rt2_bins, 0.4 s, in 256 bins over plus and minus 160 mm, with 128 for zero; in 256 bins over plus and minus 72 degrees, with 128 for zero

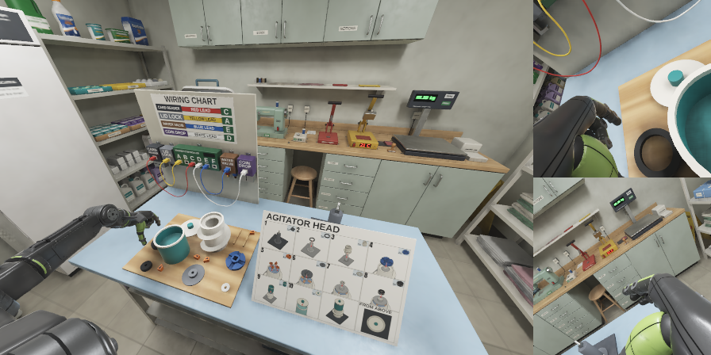R 441 -364 471, 40 83 -38, 90 -44 -4, 96, tips 15 -12 123, 21 106 124, 4 106 125, -13 107 122, -28 104 102. L 367 680 68, 2 -4 -100, -94 -35 -1, 56, tips 15 2 125, 15 -95 126, 6 -43 75, -10 -40 66, -21 -39 60. Base. Camera 102 38 651, 77 35 -53, 41 -91 0

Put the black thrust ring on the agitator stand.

0 128 128 128 128 128 128 0 128 128 128 128 128 128 128 128 128 128 128 128 128 128 128 129 120 113 129 128 127 106 128 128 128 128 128 128 128 128 128 128 128 128 128 128 128 128 128 128
